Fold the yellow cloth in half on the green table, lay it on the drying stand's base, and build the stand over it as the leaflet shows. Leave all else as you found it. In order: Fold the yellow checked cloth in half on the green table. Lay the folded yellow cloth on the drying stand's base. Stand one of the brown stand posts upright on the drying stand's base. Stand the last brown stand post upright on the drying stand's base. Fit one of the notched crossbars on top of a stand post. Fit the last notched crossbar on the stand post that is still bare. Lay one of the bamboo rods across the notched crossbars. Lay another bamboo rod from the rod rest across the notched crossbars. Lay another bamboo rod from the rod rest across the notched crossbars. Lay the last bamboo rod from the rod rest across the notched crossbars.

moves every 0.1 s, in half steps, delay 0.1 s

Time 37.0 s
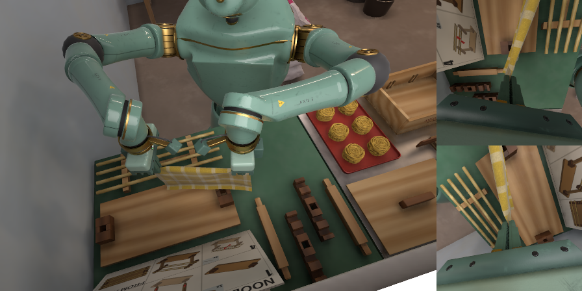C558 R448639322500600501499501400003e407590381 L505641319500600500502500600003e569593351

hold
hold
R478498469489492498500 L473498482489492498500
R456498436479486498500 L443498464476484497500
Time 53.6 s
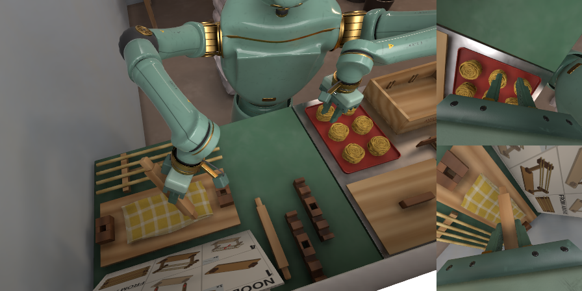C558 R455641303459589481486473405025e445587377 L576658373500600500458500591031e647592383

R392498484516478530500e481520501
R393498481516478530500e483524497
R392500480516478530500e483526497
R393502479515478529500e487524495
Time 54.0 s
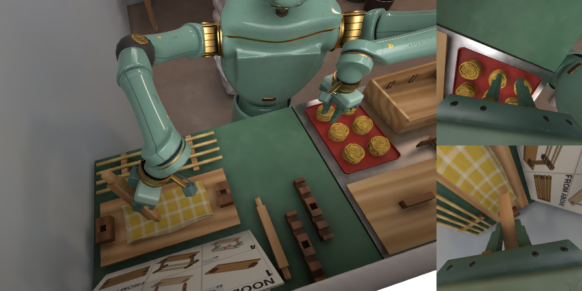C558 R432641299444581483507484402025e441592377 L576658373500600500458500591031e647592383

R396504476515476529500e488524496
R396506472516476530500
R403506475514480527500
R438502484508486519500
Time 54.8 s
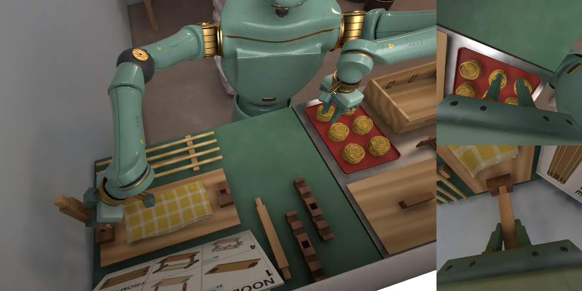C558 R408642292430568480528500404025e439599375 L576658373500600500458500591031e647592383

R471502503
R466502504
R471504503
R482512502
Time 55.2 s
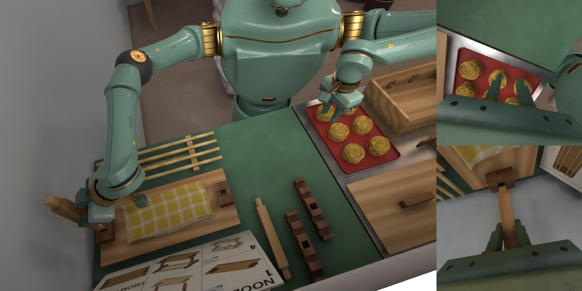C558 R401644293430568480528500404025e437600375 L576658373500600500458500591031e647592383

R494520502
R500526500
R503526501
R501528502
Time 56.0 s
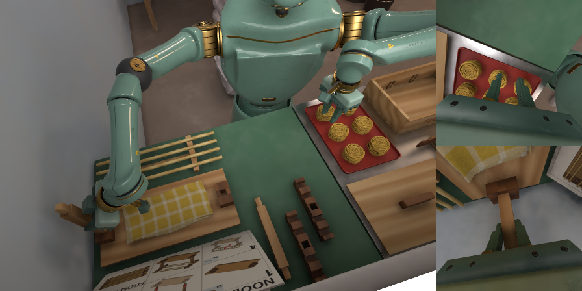C558 R401654292429568480528500404025e436605375 L576658373500600500458500591031e647592383

hold
R498508501
hold
R498508501499500498525
R498504501
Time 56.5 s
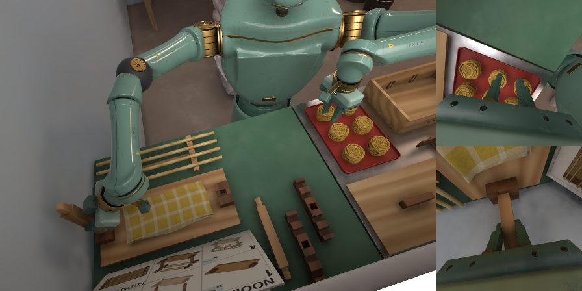C558 R401655293429568479528500404040e436605375 L576658374500600500458500591031e647592383

R498496501
R501490502
hold
hold
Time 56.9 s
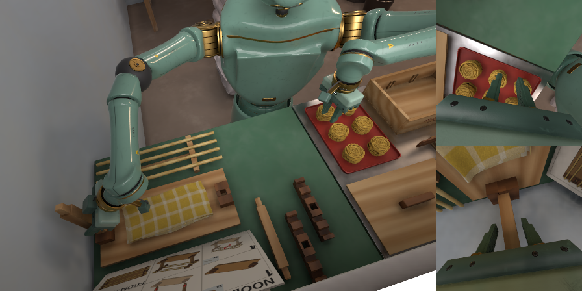C558 R401654292430568479528499404050e436605375 L576658373500600500458500591031e647592383

hold
hold
R534484511
R567472520
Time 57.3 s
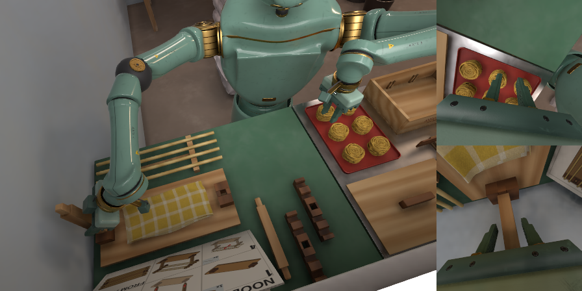C558 R403653293430568479528499404050e436604375 L576658373500600500458500591031e647592383

R579468523499502498500
R576472518497506492500
R572480509493512486500
R569486501488516479500
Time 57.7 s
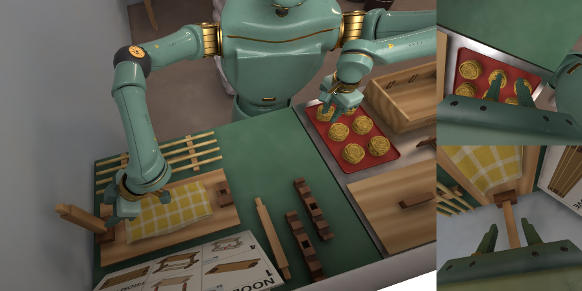C558 R419648297433571480524495403050e438597376 L576658373500600500458500591031e647592383

R568490497487520475500
R564492495486522473500
R566494494486522473500
R566496494486520473500
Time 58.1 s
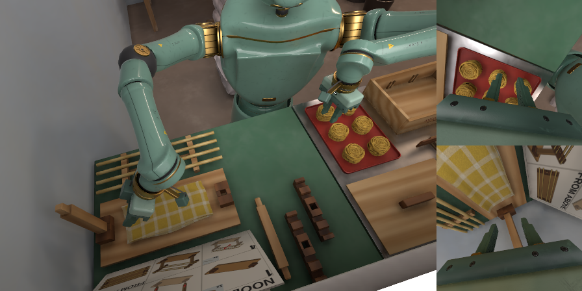C558 R434646295444581482506482402050e443596374 L576658373500600500458500591031e647592383

R566498494485520474500
R564498495485520474500
R563498493486520473500
R565500492486520473500
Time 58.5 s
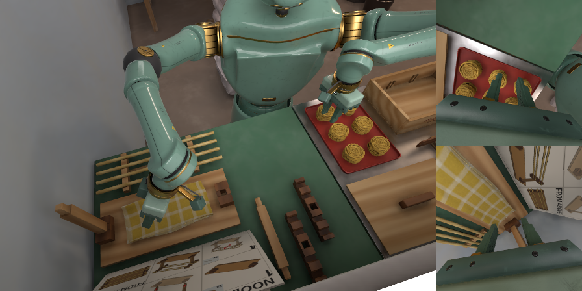C558 R448646294458589480486473405050e446597372 L576658373500600500458500591031e647592383

R566502491485520474500
R565504492485520474500
R566504494486520473500
R565506492486520473500
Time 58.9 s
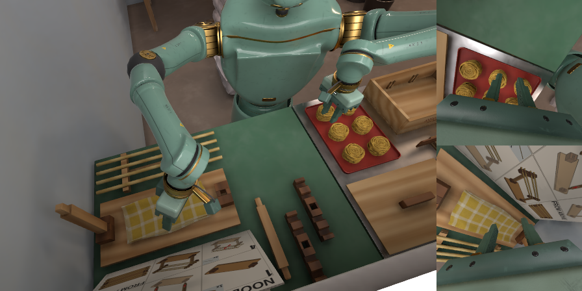C558 R463647292473593476466468412050e447599370 L576658373500600500458500591031e647592383

R565506492485520474500
R565508492485522474500
R566510491485522474500
R566512491485520474500
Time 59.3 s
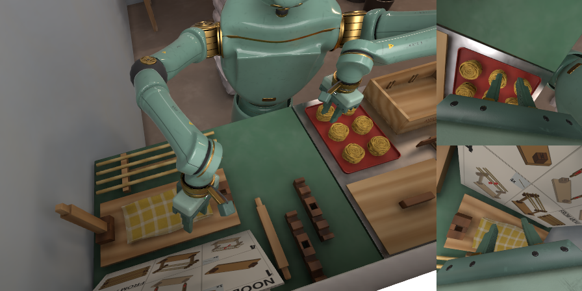C558 R477649290487594469446467423050e448603369 L576658373500600500458500591031e647592383

R564512490484520472500
R564512490485520471500
R564514490486520473500e500536493
R564516490485520474500
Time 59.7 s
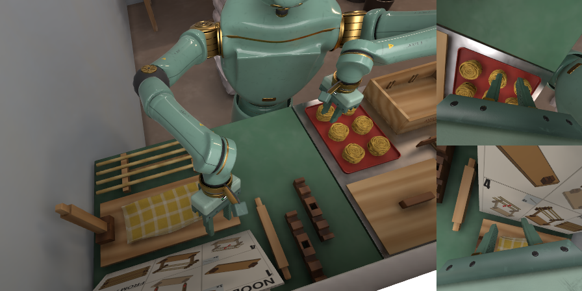C558 R491652287500592460428472436050e448609367 L576658373500600500458500591031e647592383

R564518490485520474500
R565518489485520474500
R566518491484520472500
R564520490484520472500
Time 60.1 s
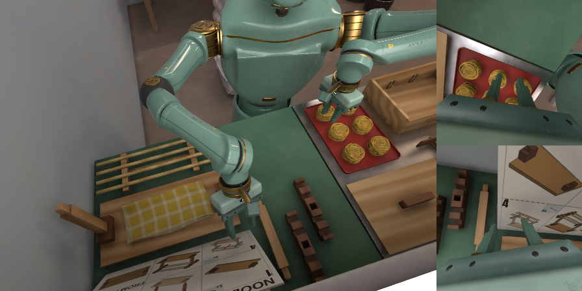C558 R505656285510586450415481451050e450616365 L576658373500600500458500591031e647592383

R562522491485520474500
R564524490486520473500
R564524490486520473500
R556522490485520474500
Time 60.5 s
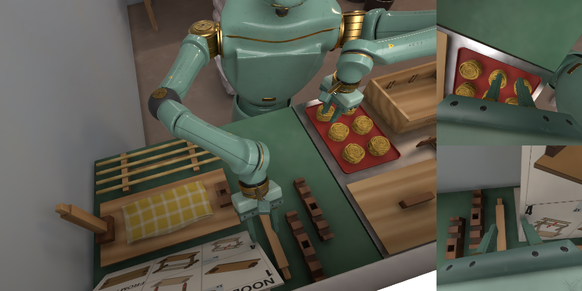C558 R519661283518577439406495466051e454624363 L576658373500600500458500591031e647592383

R538520496491512484500
R513508498497504495500
hold
hold
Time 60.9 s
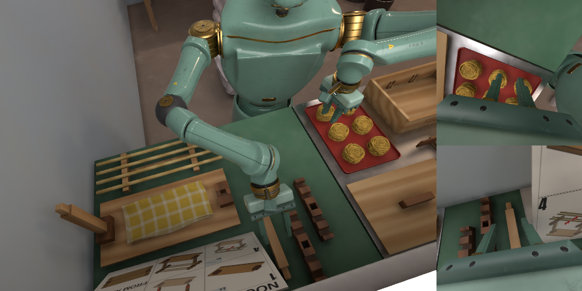C558 R524663282519573435404500471050e456628362 L576658373500600500458500591031e647592383

hold
R500500500
R499514503
R499542506
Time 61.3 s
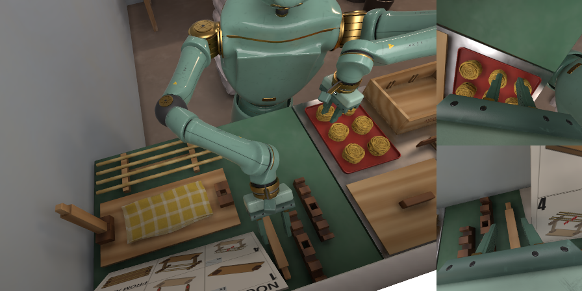C558 R524664282520573435404500471050e456629362 L576658373500600500458500591031e647592383

R497558507
R499554506
R501546504
R501544502
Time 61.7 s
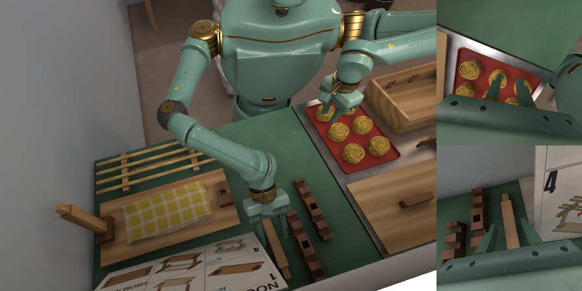C558 R523676283519573435404500471050e456635363 L576658373500600500458500591031e647592383

R501534502
R500514500
hold
hold
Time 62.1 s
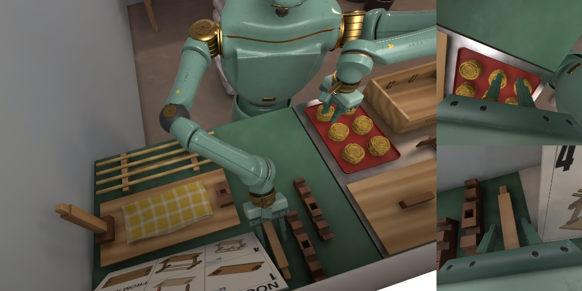C558 R523681283519573435404500471050e456638363 L576658373500600500458500591031e647592383

R499498503500500500460
R499498503500500500460
R500498500500500500460
R500498500500500500490
R501498502500500500490
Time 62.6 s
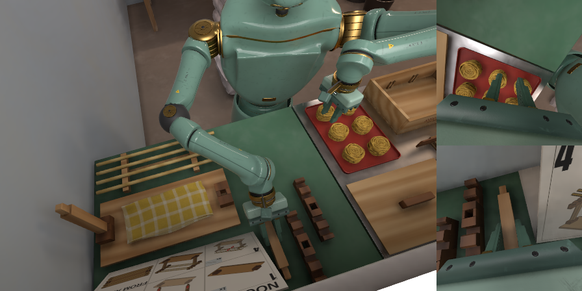C558 R523681283519573435404500471025e456638363 L576658373500600500458500591031e647592383

R499498503500500500490
hold
hold
R500498500
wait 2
R500452500
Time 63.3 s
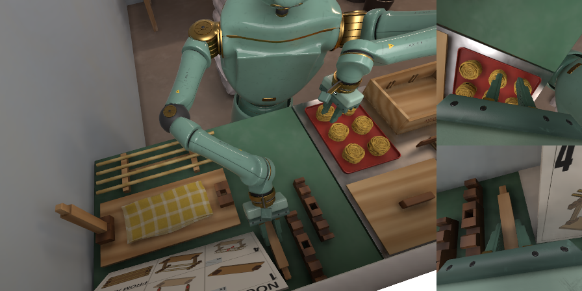C558 R523681283519573435404500471025e456638363 L576658373500600500458500591031e647592383

R499410503501498502500
R497404509505494507500
R493424515506490513500
R488444518511486519500
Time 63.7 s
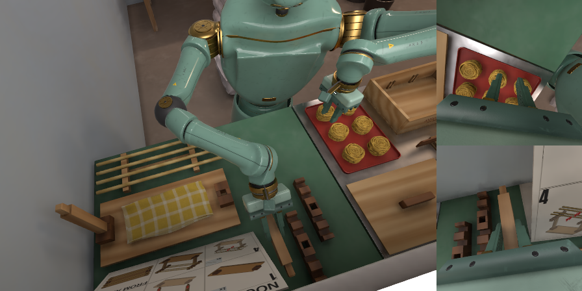C558 R522663284519576437406496467025e455627362 L576658373500600500458500591031e647592383

R486460522514480524500
R485466525515478526500
R484468526516478528500
R484470526515478529500
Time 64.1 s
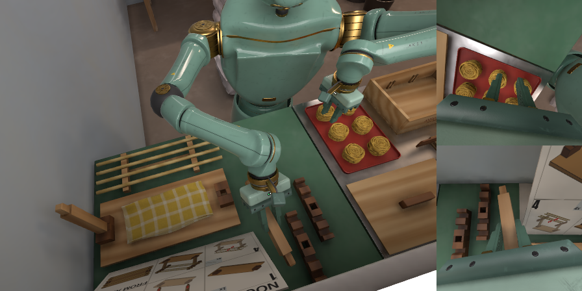C558 R519656289512585449414483452025e457616363 L576658373500600500458500591031e647592383

R484472526515480529500
R484476526516480528500
R483476524515478526500
R483476524515478526500
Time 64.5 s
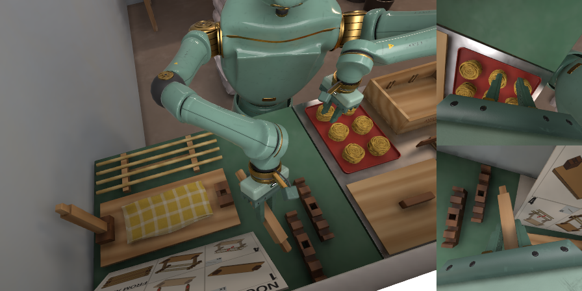C558 R515650294502591459428473436025e460607363 L576658373500600500458500591031e647592383

R481478525516478528500
R484480526515478529500
R483480524515480529500
R483482524515480529500
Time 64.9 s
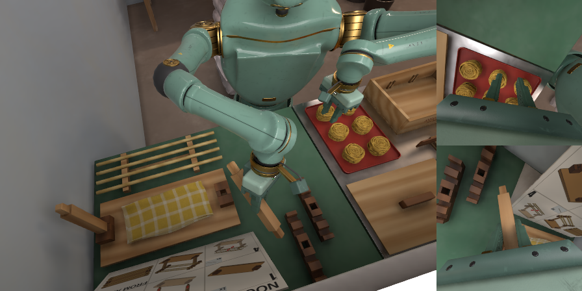C558 R511646299488594469446468423025e465599365 L576658373500600500458500591031e647592383

R481484525515478529500
R481486525515478526500
R481486522515480526500
R481488522515478529500
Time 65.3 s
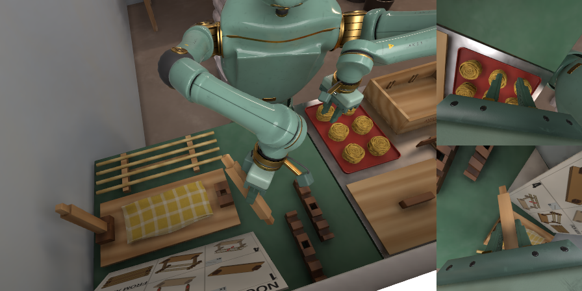C558 R507644304473593476466468412025e469593366 L576658373500600500458500591031e647592383

R481488522515478529500
R483490524516480528500
R483492524515480526500
R481494522514478527500
